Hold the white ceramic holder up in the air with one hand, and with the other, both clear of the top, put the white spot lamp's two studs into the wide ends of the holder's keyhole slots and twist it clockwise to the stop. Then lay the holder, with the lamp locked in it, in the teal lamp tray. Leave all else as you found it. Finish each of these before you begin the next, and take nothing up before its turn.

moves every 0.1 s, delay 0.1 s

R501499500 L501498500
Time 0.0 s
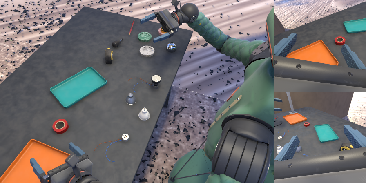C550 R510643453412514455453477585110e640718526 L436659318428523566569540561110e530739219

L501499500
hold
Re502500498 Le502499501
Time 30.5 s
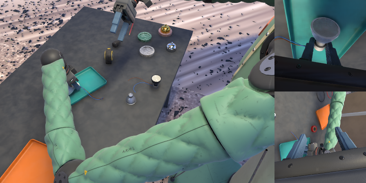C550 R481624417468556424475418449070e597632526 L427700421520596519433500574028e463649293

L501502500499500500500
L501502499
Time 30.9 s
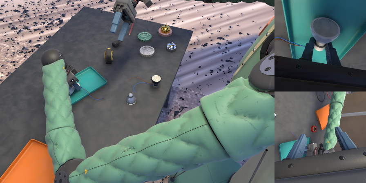C550 R481624417468556424475418449070e597632526 L427701422520596518433500574028e463649294

hold
hold
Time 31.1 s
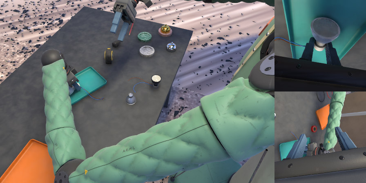C550 R481624417468556424475418449070e597633526 L427701421521596519433500574028e463649293

L501498500
hold
L501498500500500500535
hold
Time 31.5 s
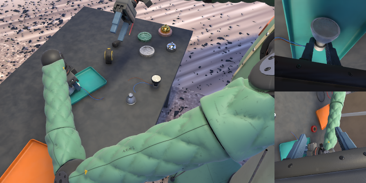C550 R481624417468556424475418449070e597632526 L427701422521596519433500574028e463649293

hold
hold
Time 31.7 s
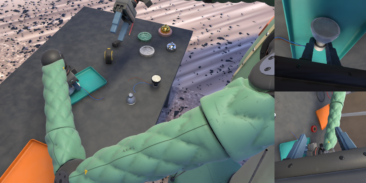C550 R481624417468556424475418449070e597632526 L427701422521596519433500574038e463649293

hold
hold
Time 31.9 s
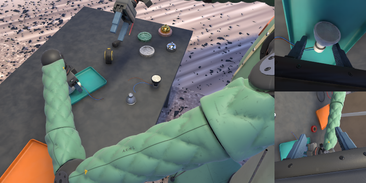C550 R481624417468556424475418449070e597632526 L427701422521596519433500574063e463649293

hold
hold
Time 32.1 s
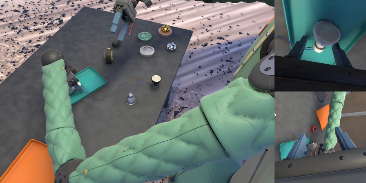C550 R481624417468556424475418449070e597632526 L427701422521596519433500574063e463649293

hold
L500496499
L499491498
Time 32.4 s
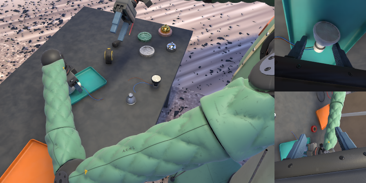C550 R481624417468556424475418449070e597632526 L427701422521596519433500574063e463649293

L498483497
L497477495
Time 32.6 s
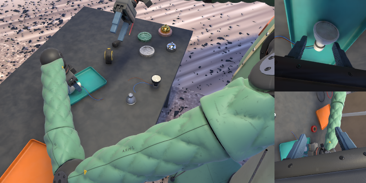C550 R481624417468556424475418449070e597632526 L426699421521596519432500574063e463649293

L496470492
L496465487
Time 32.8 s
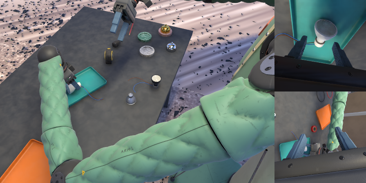C550 R481624417468556424475418449070e597632526 L426693420521596519432500574063e462647292

L496462481
L498460476
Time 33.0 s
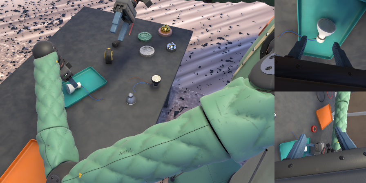C550 R481624417468556424475418449070e597632526 L424686417520596519432500574063e460644290

L500464474
L501469475
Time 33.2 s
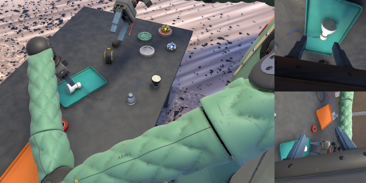C550 R481624417468556424475418449070e597632526 L424678411520596519432500574063e459641285

L500476481
L501485489
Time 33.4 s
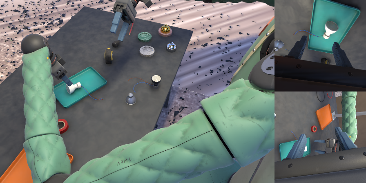C550 R481624417468557424475418449070e597632526 L424672406520596519432500574063e458638280

L501492496
L501497499
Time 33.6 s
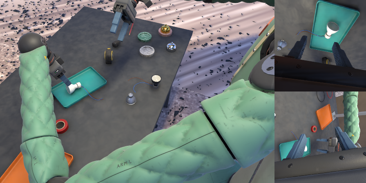C550 R480624417468557424475418449070e597633526 L424669404520596519433500574063e458637277

hold
hold
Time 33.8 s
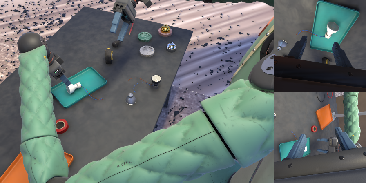C550 R480624417468557424475418449070e597633526 L424669404521596519432500574063e458636277

hold
hold
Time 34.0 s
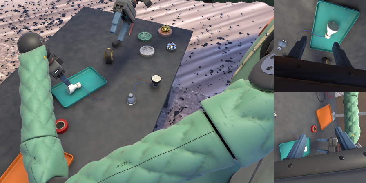C550 R480624416468557424475418449070e597633526 L424669404521596519432500574063e458636277

hold
hold
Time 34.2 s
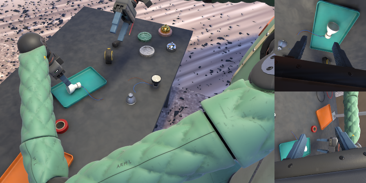C550 R480624416468557424475418449070e597632526 L424669404521596519432500574063e458636277

hold
hold
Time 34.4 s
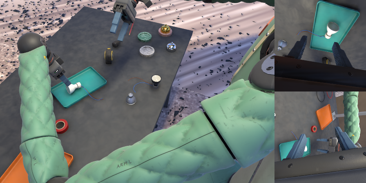C550 R480624416468557424475418449070e597632526 L424669404521596519432500574063e458636277

done
